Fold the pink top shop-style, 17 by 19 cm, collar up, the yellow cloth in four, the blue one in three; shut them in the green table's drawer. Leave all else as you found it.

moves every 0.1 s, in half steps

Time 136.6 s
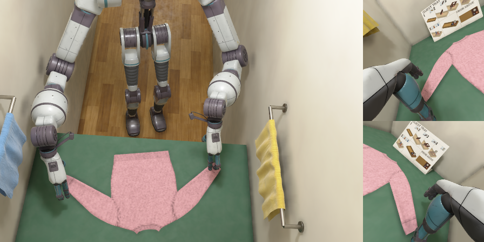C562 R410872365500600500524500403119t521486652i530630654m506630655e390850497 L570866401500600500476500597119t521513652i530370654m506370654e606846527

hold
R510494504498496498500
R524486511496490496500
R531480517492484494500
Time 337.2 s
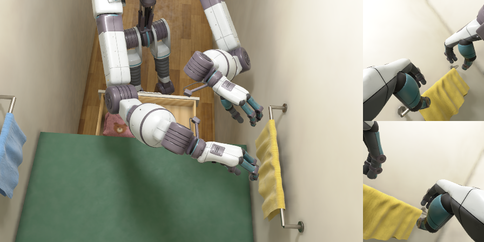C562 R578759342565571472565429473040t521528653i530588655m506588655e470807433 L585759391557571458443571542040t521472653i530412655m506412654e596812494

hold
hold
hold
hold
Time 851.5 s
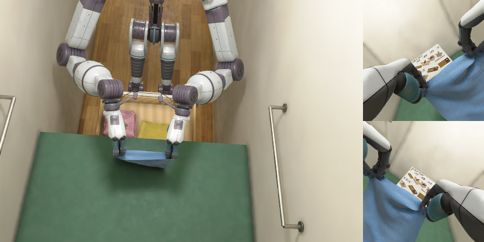C562 R470835390505591460512459409000t522562649i530575653m506574653e400849514 L524835389495591459511541591000t522446651i531430654m506435652e600849509

R501456520490500498500 L501456518490500500500
R501458520490500498500 L499458518490500500500
R501458518490500500500 L499458518490500502500
R499458516490500500500 L501460516490500502500
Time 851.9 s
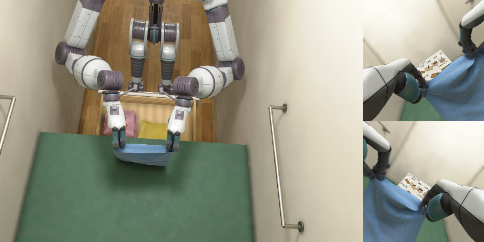C562 R471825394506588452511452413000t522562649i530575653m506574653e398849516 L524825392494588452510548587000t522446651i531430654m506435652e601849510

R499460514490500498500 L501462514490500502500
R499464514490500498500 L501464514492500502500
R500466512492500500500 L502464512492500500500e508496498
R500466512492500500500 L500466512492500500500e508496498
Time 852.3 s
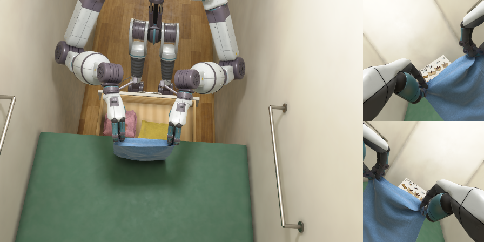C562 R470817396507584446511446417000t522562649i530575653m506574653e398849517 L524817395494584447510554584000t522446651i531430654m506435652e602848511

R500468510492500500500 L500468510492500502500e504498500
R500472510494500500500 L500472510492500502500e502500500
R500474508494500500500 L502472510494500502500
R502476508494500500500 L502476508494500500500
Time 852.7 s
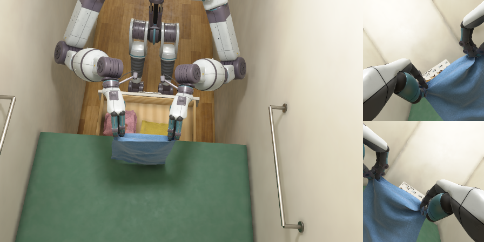C562 R470811398507582443511442419000t522562649i530575653m506574653e397849517 L524811397493581442510558581000t522446651i531430654m506435652e603848511

R502476508494500498500 L500476508494500500500
R500478508494500498500 L500480506496500500500
R498480506494500500500 L500482506496500502500
R500480506 L500482506494500502500
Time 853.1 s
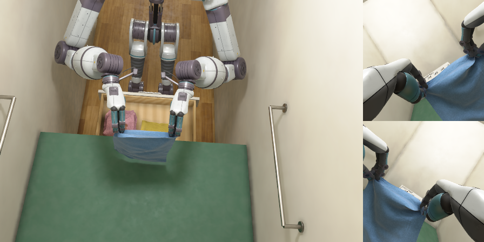C562 R471806400508579439510438422000t522562649i530575653m506574653e397849517 L524806398493579439510561579000t522446651i531430654m506435652e603848510

R500482506496500500500 L500482506
R500484504496500500500 L502482504496500500500
R500486504496500500500 L500486504
L500494504498498500500
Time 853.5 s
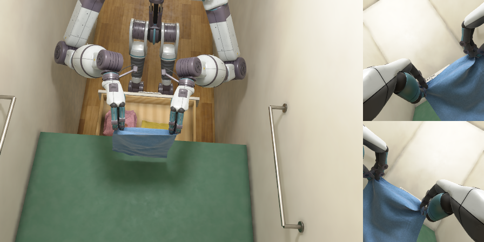C562 R470802401508577437510436424000t522562649i530575653m506574653e397849516 L524802399492577437509564576000t522446651i531430654m506435652e603848510

L500496502
R500500500
hold
hold
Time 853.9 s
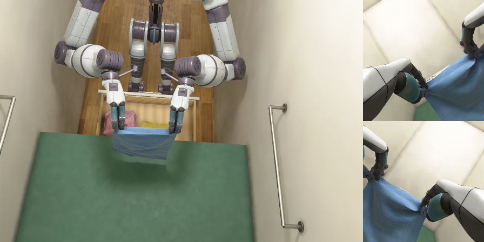C562 R471801401508576436510436424000t522562649i530575653m506574653e397849516 L524801400493577436509564576000t522446651i531430654m506435652e602848510

hold
hold
R500498500
hold
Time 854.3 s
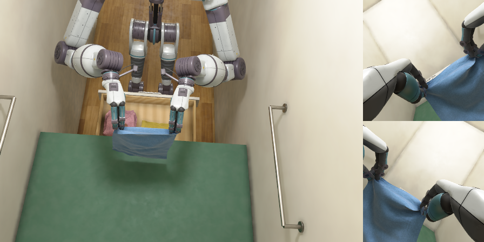C562 R471801401508576436510436424000t522562649i530575653m506574653e397849516 L524801400493577436509564576000t522446651i531430654m506435652e602848510

hold
hold
hold
hold
hold
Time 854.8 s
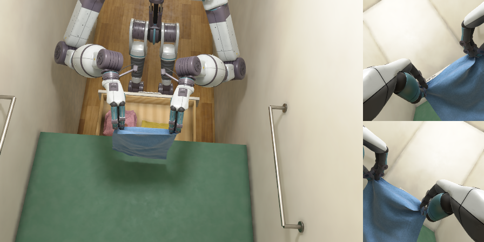C562 R471801401508576436510436424000t522562649i530575653m506574653e397849516 L524801400493577436509564576000t522446651i531430654m506435652e602848510

hold
R500508498e496498502 L500508498
R500514496502500500500e496498504 L500514496502500500500
R500518494e500502506 L500518494
R500516494502500500500e500502506 L500516494502500500500
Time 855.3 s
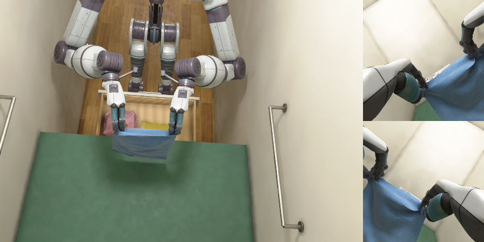C562 R471803400508577437510436424000t522562649i530575653m506574653e397849517 L524803399493577437509564577000t522446651i531430654m506435652e602848511

R498524494504500500500 L500522494504500500500
R498520492504500500500 L500520492
R500522488504500500500 L500522488504502498500
R501524484504500500500 L501524484506500498500
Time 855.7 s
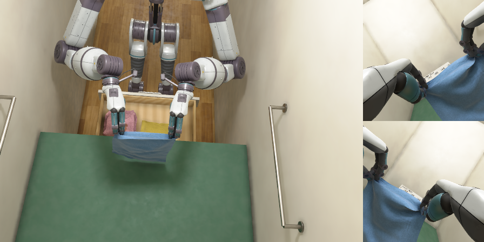C562 R471808398508579439510438422000t522562649i530575653m506574653e397849518 L524808397493579439509562578000t522446651i531430654m506435652e602849512

R499526478506500500500 L501524478506500500500
R499526474508500500500 L497526474508500500500
R499526468510500502500 L497526468510500498500e497490478
R499526464510500502500 L497528464510500498500e497488476
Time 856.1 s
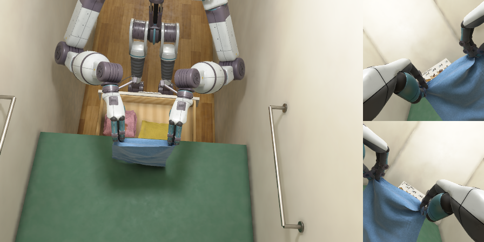C562 R470814393507582444511443418000t522562649i530575653m506574653e398849515 L524814392494582444509557582000t522446651i531430654m506435652e601848509

R500528462510500500500 L500530462510500498500
R500530462510500500500 L500530462510500498500
R499530464510500502500 L499530464510500498500
R499532466510500502500 L499530466510500500500
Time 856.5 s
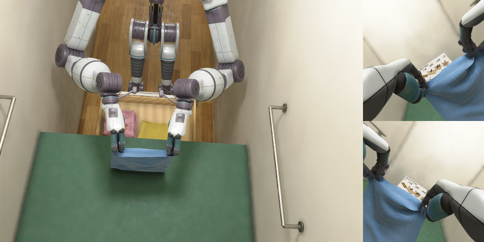C562 R470821385506586450511450414000t522562649i530575653m506574653e400847510 L524821384495587450510550586000t522446651i531430654m506435652e599846504

R499530466510500500500 L499530468510500500500
R499530468510500500500 L499530470510500498500
R499528472510500500500 L499528470508500498500
R501526474508500500500 L499526472508500500500
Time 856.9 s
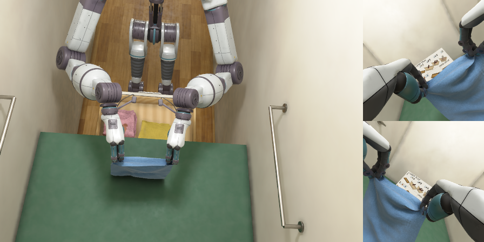C562 R470827378506590457512457411000t522562649i530575653m506574653e402845505 L524828377495590457510543590000t522446651i531430654m506435652e597844500

R501524474506500502500 L499526476508500500500
R501524476506500502500 L499524478506500498500
R499520480506500500500 L499520480506500498500
R499518482506500500500 L499516482
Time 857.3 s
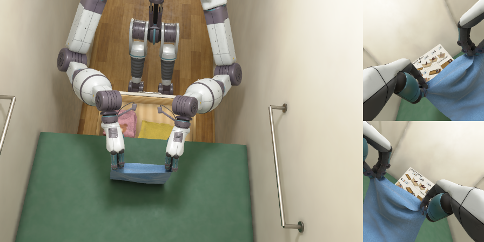C562 R470833373505592462512461409000t522562649i530575653m506574653e404844502 L524833372496592462510538592000t522446651i531430654m506435652e595843497

R499516484504500500500 L501516484504500500500
R498514488504500500500 L501516486504500500500
R498512488504500500500 L500512488504500500500
R500510490 L500510490
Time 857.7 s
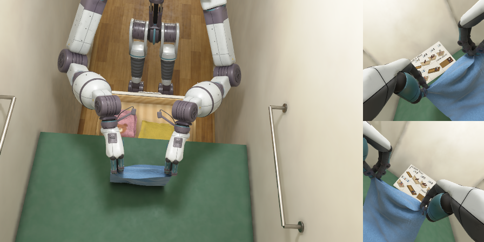C562 R470836370505594465512465407000t522562649i530575653m506574653e405843500 L524836369496594465510535593000t522446651i531430654m506435652e593843495

R500506494502500500500 L500506494502500500500
hold
hold
hold
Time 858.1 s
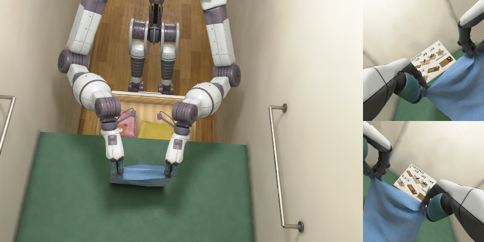C562 R470837370505594466512466407000t522562649i530575653m506574653e406843499 L524837369496594466511534593000t522446651i531430654m506435652e593842495

hold
hold
hold
hold
